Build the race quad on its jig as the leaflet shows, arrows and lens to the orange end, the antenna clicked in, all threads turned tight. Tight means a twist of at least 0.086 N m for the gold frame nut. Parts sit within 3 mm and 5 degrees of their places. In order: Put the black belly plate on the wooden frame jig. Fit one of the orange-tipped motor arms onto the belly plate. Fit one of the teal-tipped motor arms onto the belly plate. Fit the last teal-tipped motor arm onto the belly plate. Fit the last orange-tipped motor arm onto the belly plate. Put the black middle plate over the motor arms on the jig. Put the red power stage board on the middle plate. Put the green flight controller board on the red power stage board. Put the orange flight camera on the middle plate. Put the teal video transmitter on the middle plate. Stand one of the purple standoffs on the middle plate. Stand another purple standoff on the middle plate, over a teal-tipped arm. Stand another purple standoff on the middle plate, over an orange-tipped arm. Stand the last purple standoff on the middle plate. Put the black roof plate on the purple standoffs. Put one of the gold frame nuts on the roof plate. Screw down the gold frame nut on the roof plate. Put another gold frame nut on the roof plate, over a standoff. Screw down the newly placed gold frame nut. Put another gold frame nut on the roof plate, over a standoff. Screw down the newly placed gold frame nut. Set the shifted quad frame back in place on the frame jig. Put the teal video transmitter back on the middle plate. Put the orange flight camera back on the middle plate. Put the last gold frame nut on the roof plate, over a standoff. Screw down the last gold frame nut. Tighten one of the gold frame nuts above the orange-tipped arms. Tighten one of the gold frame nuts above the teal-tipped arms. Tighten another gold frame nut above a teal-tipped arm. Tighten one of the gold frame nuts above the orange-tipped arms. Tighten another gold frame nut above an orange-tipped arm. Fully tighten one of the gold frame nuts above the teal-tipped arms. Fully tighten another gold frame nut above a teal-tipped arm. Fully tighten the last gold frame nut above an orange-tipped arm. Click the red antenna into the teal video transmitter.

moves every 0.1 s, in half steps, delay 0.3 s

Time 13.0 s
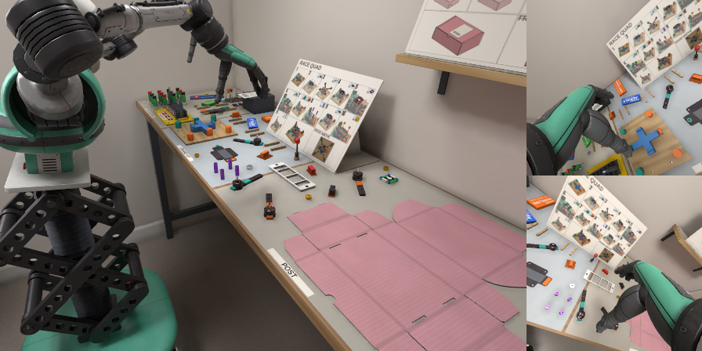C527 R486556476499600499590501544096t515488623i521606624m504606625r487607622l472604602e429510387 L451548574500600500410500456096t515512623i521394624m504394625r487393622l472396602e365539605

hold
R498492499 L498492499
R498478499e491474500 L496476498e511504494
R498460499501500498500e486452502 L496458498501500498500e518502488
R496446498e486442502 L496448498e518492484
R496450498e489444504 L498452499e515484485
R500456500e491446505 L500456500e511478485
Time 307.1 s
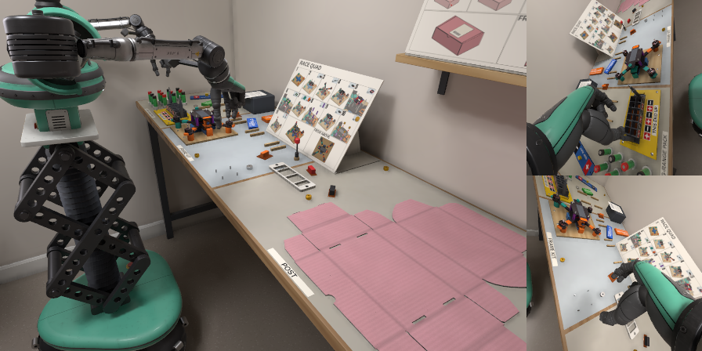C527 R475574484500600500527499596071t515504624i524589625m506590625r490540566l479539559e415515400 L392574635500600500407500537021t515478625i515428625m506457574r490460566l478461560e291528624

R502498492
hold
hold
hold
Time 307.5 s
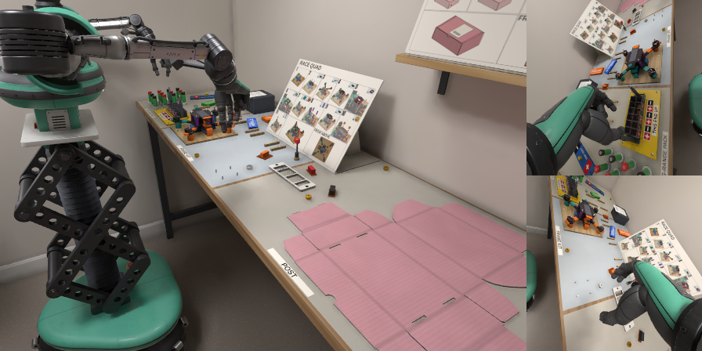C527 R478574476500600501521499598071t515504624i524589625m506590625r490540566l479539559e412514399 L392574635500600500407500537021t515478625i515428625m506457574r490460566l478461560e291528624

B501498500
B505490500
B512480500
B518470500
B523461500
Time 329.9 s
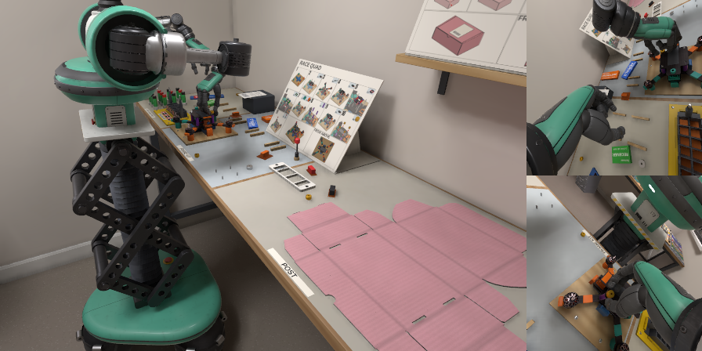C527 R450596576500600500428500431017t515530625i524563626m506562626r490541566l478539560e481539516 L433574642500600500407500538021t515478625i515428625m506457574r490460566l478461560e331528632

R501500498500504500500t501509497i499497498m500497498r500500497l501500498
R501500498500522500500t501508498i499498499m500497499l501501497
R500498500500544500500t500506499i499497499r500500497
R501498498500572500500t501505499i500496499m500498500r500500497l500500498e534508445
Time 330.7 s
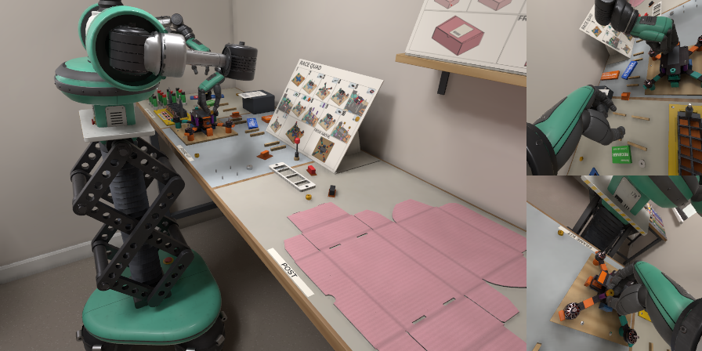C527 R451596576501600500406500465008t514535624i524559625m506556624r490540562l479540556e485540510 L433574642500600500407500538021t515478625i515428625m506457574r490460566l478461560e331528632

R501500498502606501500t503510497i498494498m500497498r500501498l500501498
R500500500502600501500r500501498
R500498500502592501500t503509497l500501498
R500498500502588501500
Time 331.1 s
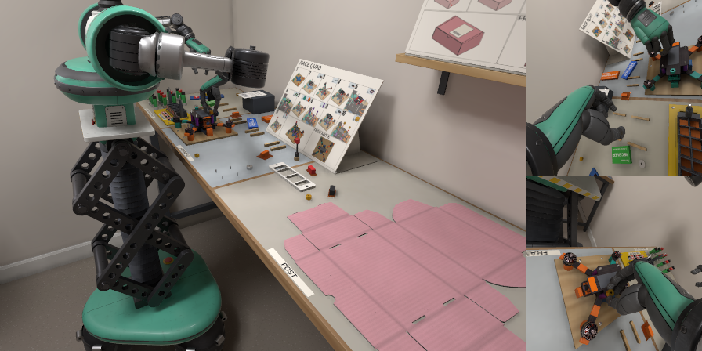C527 R451596576501600500409501541007t514535624i524559625m506555624r490540558l479541553e493541491 L433574642500600500407500538021t515478625i515428625m506457574r490460566l478461560e331528632

R500498500500586500500r499501499e503488477
R498500499499586502500
R498500499500590500500
R500500500500596500500
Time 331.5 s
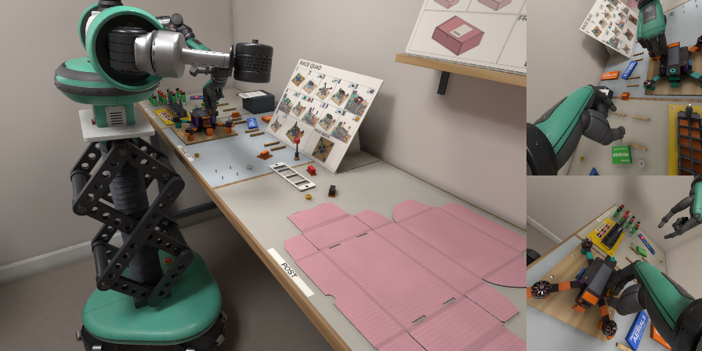C527 R451596576500600500455500589006t514535624i524559625m506555624r490541557l478542551e496536479 L433574642500600500407500538021t515478625i515428625m506457574r490460566l478461560e331528632

R499498502500602500500
R498498504501606498500
R499500502499606497500e473534590
R499498502498604499500t504510497r500501499
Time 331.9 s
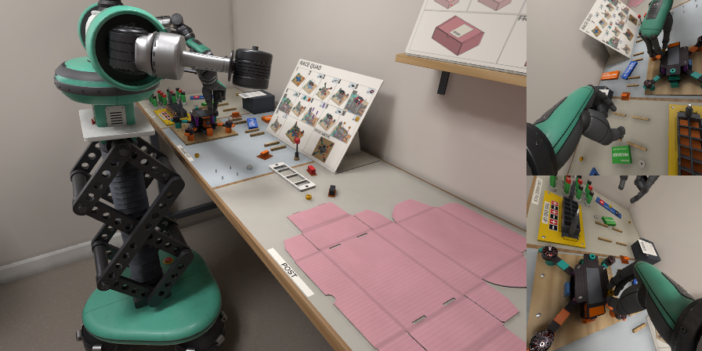C527 R451596576499600500520500598007t514535624i524559625m506554624r490542556l478542551e495539479 L433574642500600500407500538021t515478625i515428625m506457574r490460566l478461560e331528632

R497498501498588499500
R497498501498566499500e469514563
R500500500498538499500
R500500500
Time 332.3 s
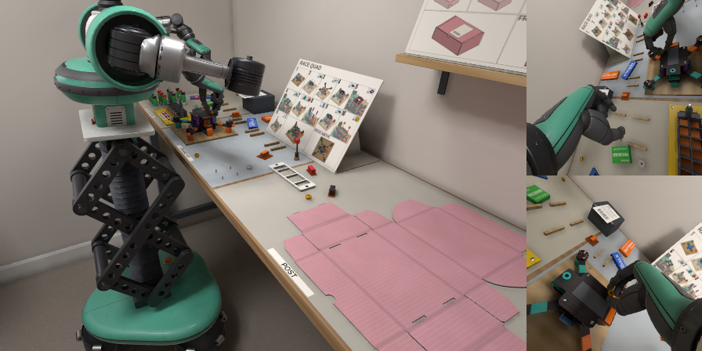C527 R451596576499600501582500558007t514535624i524559625m506555624r490542556l478542551e490548495 L433574642500600500407500538021t515478625i515428625m506457574r490460566l478461560e331528632

hold
hold
Rt502506499i499497499m500499500
R499498502t500501500i500499500m500499500
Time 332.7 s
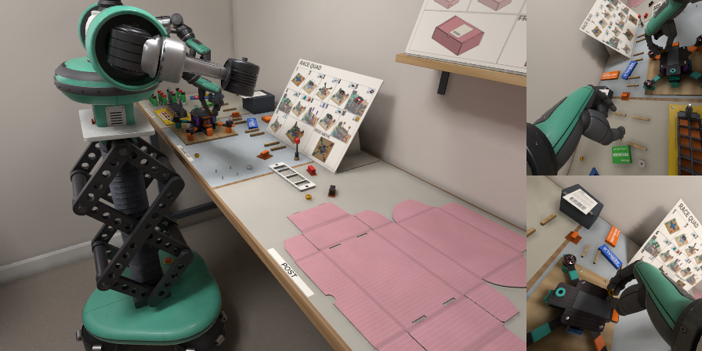C527 R451596576500600501593500537007t515535624i524559625m506555624r490543556l478542551e486550503 L433574642500600500407500538021t515478625i515428625m506457574r490460566l478461560e331528632

Rt500499500i500501500m500501500
R500498500t500499500i500502500m500502500
Rt500498500i500502500m500503500
Rt501498500i500503500m500503500
Rt501495500i500504500m500507500r500499502l500499501
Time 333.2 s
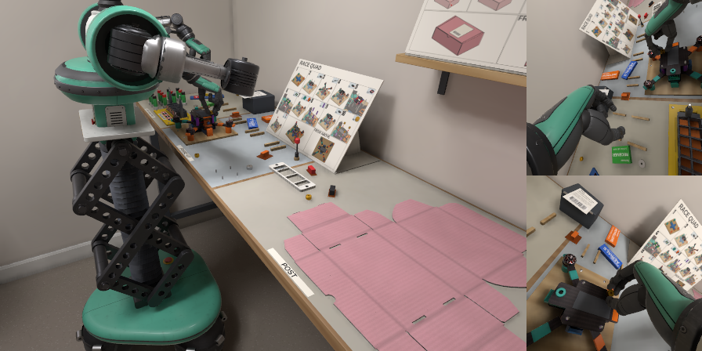C527 R451596576500600501593500537009t514533624i524559626m506555624r490543556l478542551e485550504 L433574642500600500407500538021t515478625i515428625m506457574r490460566l478461560e331528632

Rt501497500m500506501r500498506l501498506
Rm500505501r500499504l500499504
Ri500501500r500498504l500499503
R500500500500490500500r500499505l500500502
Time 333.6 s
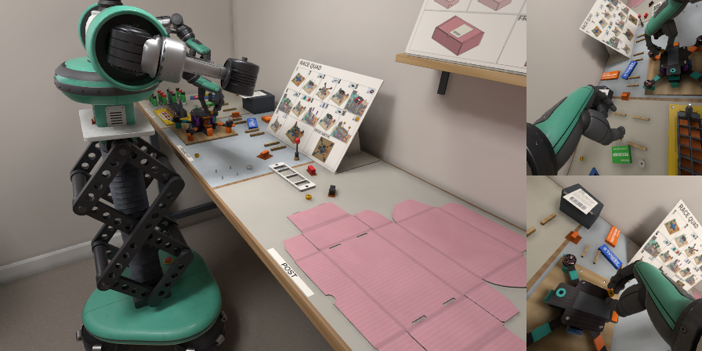C527 R451596576500600500593500537016t515530624i524563626m506560624r490542556l478542551e485550504 L433574642500600500407500538021t515478625i515428625m506457574r490460566l478461560e331528632

R500498500500470500500
R502498501500444500500l500500502e530470457
R503498499500418500500l500500502
R501500498500400500500r500500501e536460415
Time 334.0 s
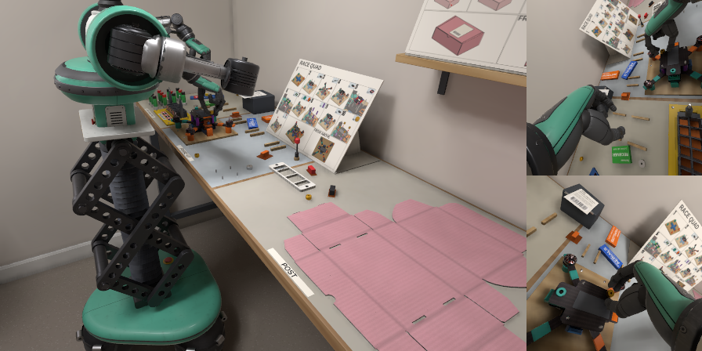C527 R450596576500600500592500540021t515529624i524565626m506565625r490540563l478540556e486549503 L433574642500600500407500538021t515478625i515428625m506457574r490460566l478461560e331528632

R501498498500394500500
R501498498500394500500l501500501
R500498500501396503500e513462441
R500498500501402503500l501499501e510446469
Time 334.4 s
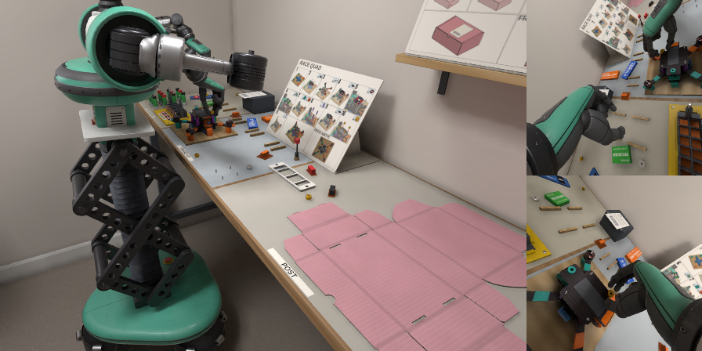C527 R451596576500600500557500582021t515529624i524565626m506565625r490540566l478540558e493542490 L433574642500600500407500538021t515478625i515428625m506457574r490460566l478461560e331528632

R502498501502412501500
R502498501502418501500
R501498503501420503500
R499498502501418503500
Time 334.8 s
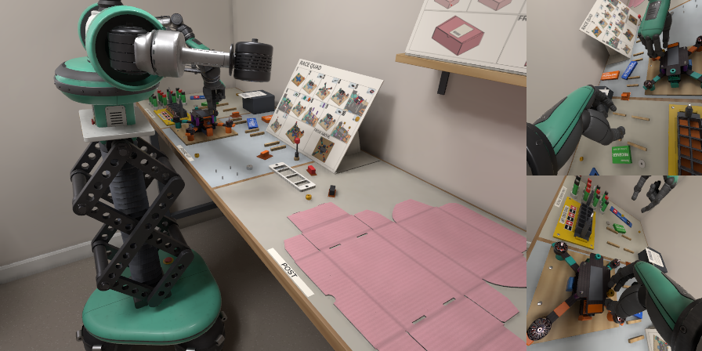C527 R450596576501600499485501599021t515529624i524565626m506565625r490540566l479540559e496533479 L433574642500600500407500538021t515478625i515428625m506457574r490460566l478461560e331528632

R499500502499412502500
R497500501500404500500
R497500501500398500500e480520576
R497500501500394500500
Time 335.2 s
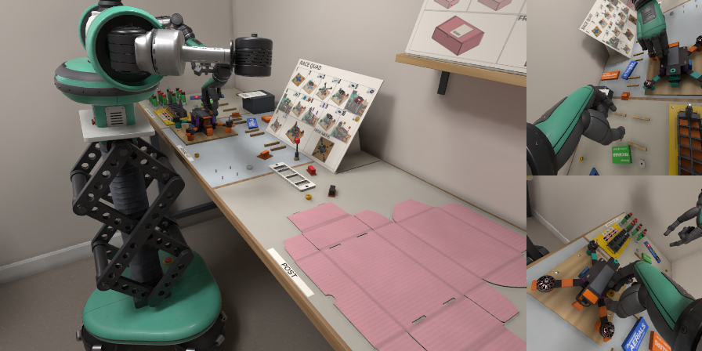C527 R451596576500600500432500573021t515529624i524565626m506565625r490540566l479539560e496533482 L433574642500600500407500538021t515478625i515428625m506457574r490460566l478461560e331528632

R497498501500392500500
R496500498500394500500e459494594
R498500499499398497500
R500500500499418497500
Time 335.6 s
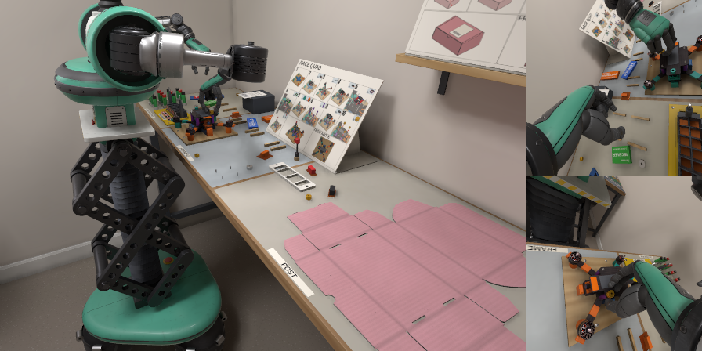C527 R451596576500600500400500508021t515529624i524565626m506565625r490540566l479539560e491539497 L433574642500600500407500538021t515478625i515428625m506457574r490460566l478461560e331528632

R500500500499442497500
R501500498499470497500
R501500498
R503500499501498498500
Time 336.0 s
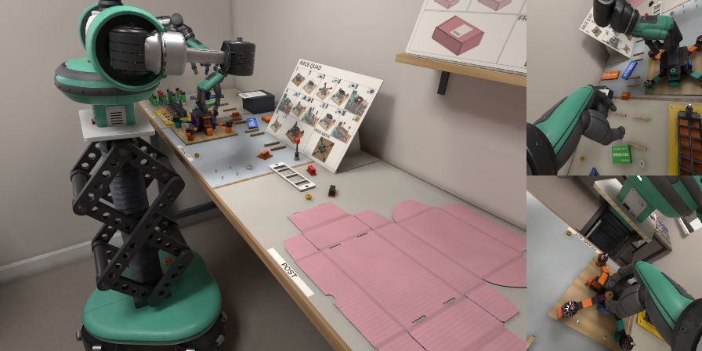C527 R450596576499600500419499441021t515529624i524565626m506565625r490540566l479539560e483538513 L433574642500600500407500538021t515478625i515428625m506457574r490460566l478461560e331528632

hold
R500500500500500500500
Rt500503500i500496500m500497500
R498502499t500505500i500494500m500496500
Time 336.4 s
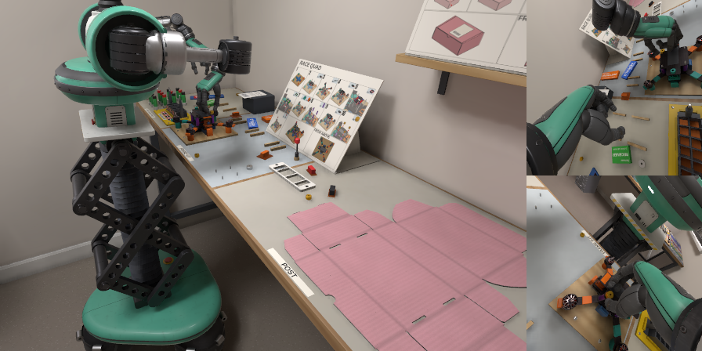C527 R450596576500600500428500430021t515529624i524565626m506565625r490540566l479539560e481538516 L433574642500600500407500538021t515478625i515428625m506457574r490460566l478461560e331528632

Rt500505500i500494500m500495500
Rt500500499i500495500m500495500
Rt500501500i500498500m500498500
Rt500505499i500498499m500500499r500500499l500500499
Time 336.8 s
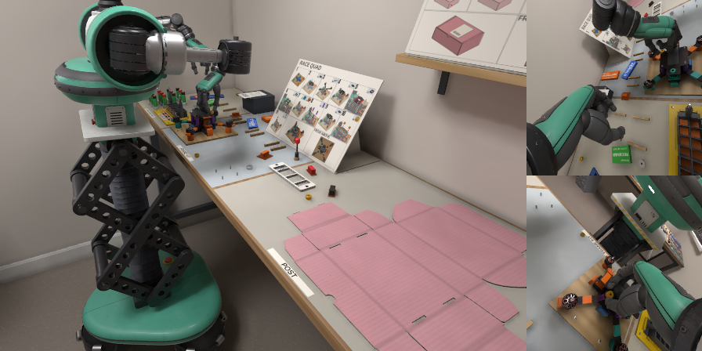C527 R450596576500600500428500430015t515531625i524561626m506562625r490540566l479539560e481538516 L433574642500600500407500538021t515478625i515428625m506457574r490460566l478461560e331528632

R500500500500506500500t501509498i499497498m500499499r500500497l500500497
R500500500500524500500t501507498m500500499e511498483
R500500500500548500500i499496499m500499500r500500497l501500497
R501500498500574500500t501506499m500499500r500500497
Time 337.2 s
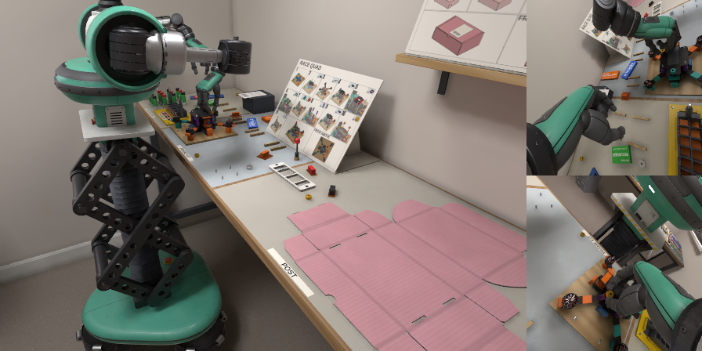C527 R450596576500600500428500431011t515533624i524558625m506559625r490540566l479539559e481538516 L433574642500600500407500538021t515478625i515428625m506457574r490460566l478461560e331528632

R501500498500594500500r500500497l501501498e541506422
R501500498502604501500i499495499r500500497l500500498
R501500498502606501500t503508498m500499500l500500498e539496405
R501500498502608501500t503509497i499494498m500498499r500501497l500501498
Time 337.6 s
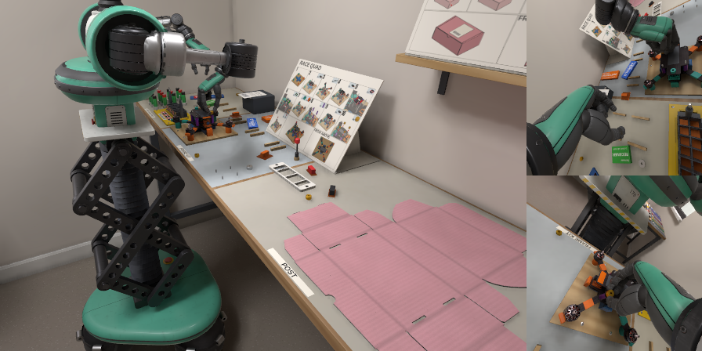C527 R450596576500600500406500466009t514534624i524558625m506558624r490540562l479539556e485539509 L433574642500600500407500538021t515478625i515428625m506457574r490460566l478461560e331528632

R503500499502606501500t504510497
R501498498502596501500i499493497m500498499l500501498e516464436
R500498500502588501500t504510497i498491497m500497499r500501499
R500500500502584501500l500501499e506466467
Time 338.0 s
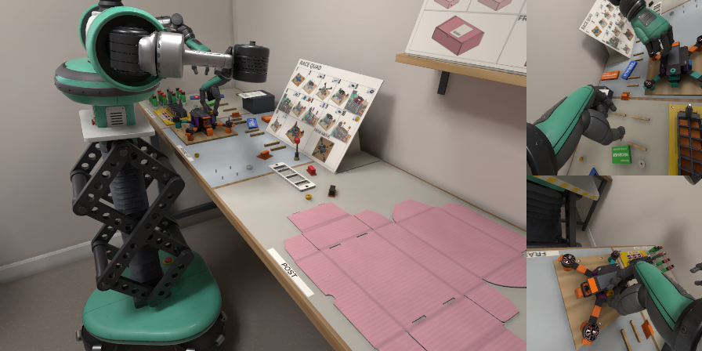C527 R451596576501600500410501543007t513535624i524558626m506557624r490540558l479540553e493538491 L433574642500600500407500538021t515478625i515428625m506457574r490460566l478461560e331528632

R498500499500580500500e503486481
R499500497500580500500m500500501r499501499
R498500499500586500500
R500500500500594500500
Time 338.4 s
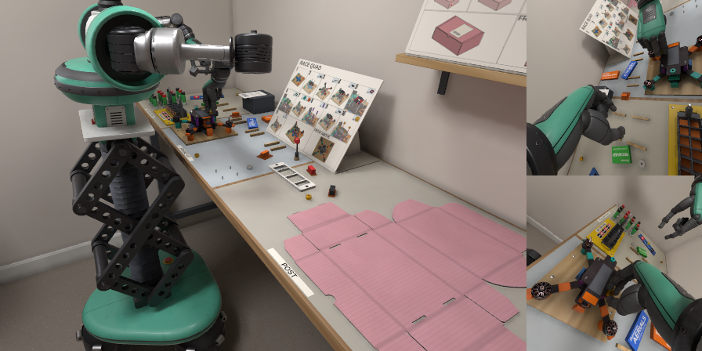C527 R451596576500600500454500589006t514535624i524558626m506555623r490541557l478541551e496530480 L433574642500600500407500538021t515478625i515428625m506457574r490460566l478461560e331528632

R499500502500600500500m500499499r500502499
R499500502500604500500
R499500502501608498500e475536586
R497500501499608497500
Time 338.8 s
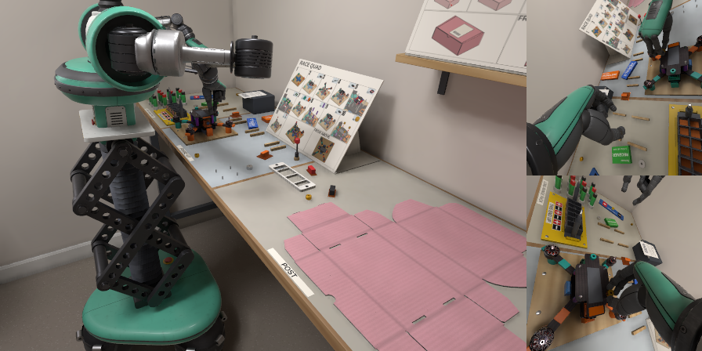C527 R451596576499600500516500599006t514535624i524558626m506556624r490542556l478542551e496533481 L433574642500600500407500538021t515478625i515428625m506457574r490460566l478461560e331528632

R497498501498592499500t505511497
R497498501498570499500
R498498499498542499500
Re490500519
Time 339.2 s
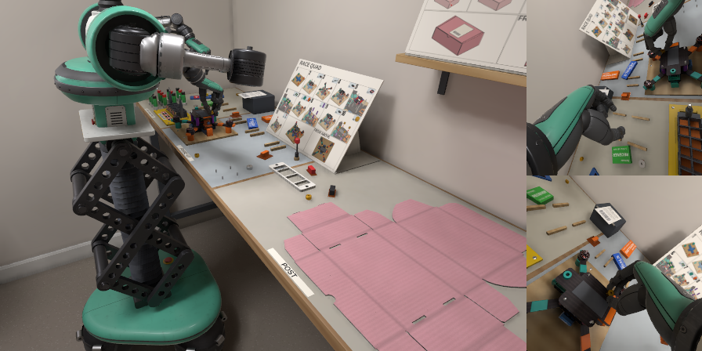C527 R451596576499600501580500560006t513535624i524558626m506556624r490543556l478542551e491542496 L433574642500600500407500538021t515478625i515428625m506457574r490460566l478461560e331528632

R500500500496504498500
hold
Rt505510497i498492497
Rt502504499i499496499m500499500
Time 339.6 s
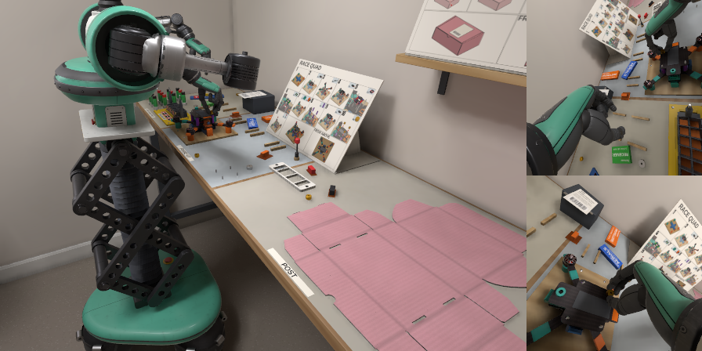C527 R451596576500600501593500537007t514535624i524558626m506556624r490543556l478542551e487546504 L433574642500600500407500538021t515478625i515428625m506457574r490460566l478461560e331528632

R500498500t500499500i500501500m500501500
Rt500499500
Rt500499500i500502500m500502500
Rt500498500i500502500m500503500
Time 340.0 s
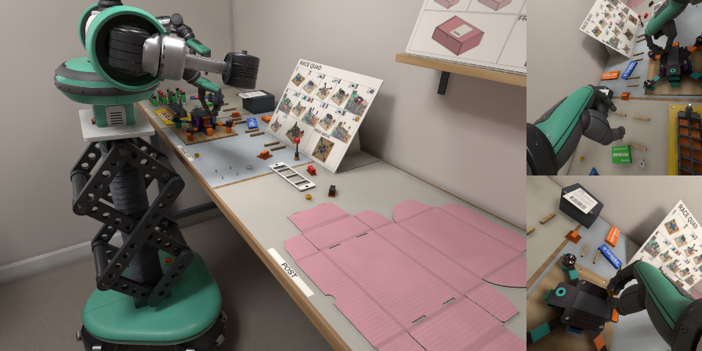C527 R451596576500600500593500537008t514534624i524559626m506556624r490543556l478542551e486545505 L433574642500600500407500538021t515478625i515428625m506457574r490460566l478461560e331528632

Rt500496500i500504500m500505500
Rt501495500i500505500m500507501r500498503l500499501
Rr500499503l501498505
Rr500498506l500499504
Rr500499504l500499503
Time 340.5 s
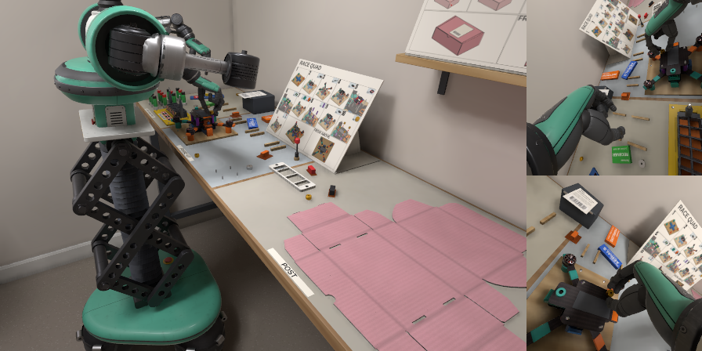C527 R450596576500600500593500537016t513531624i524563626m506561624r490543556l478542551e486545505 L433574642500600500407500538021t515478625i515428625m506457574r490460566l478461560e331528632

R500500500500484500500l500500502
R500498500500462500500r500500502
R500498500500436500500r500500502l501500502
R503500499499412502500r500500502e537464422
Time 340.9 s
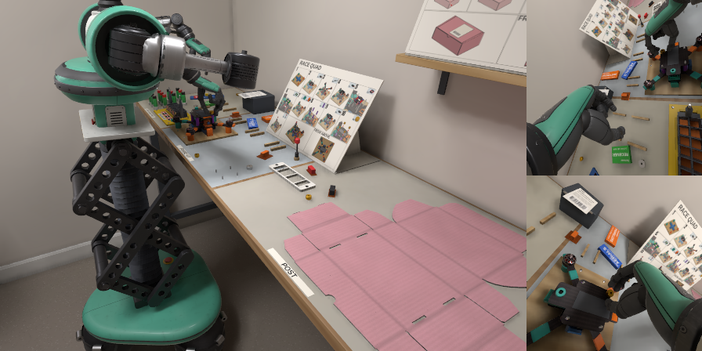C527 R450596576500600500592500538022t514528624i524566626m506565625r490541562l478540556e486545505 L433574642500600500407500538021t515478625i515428625m506457574r490460566l478461560e331528632

R503498499501396503500t501500500r500500502l500500502
R501498498501392503500r500500502e527462410
R501498498502394501500l500500501
R500498500500396500500r500499501e511454454
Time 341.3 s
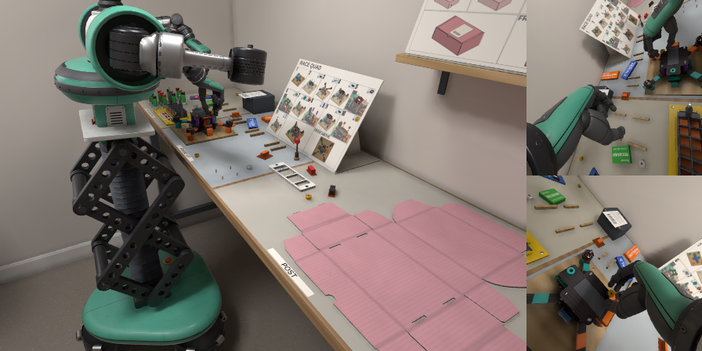C527 R451596576500600499560501580022t514528624i524566626m506565625r490541564l479540558e492541495 L433574642500600500407500538021t515478625i515428625m506457574r490460566l478461560e331528632

R499498502502404501500e505448478
R501496503501416503500
R504496502501424503500
R502498501501422503500
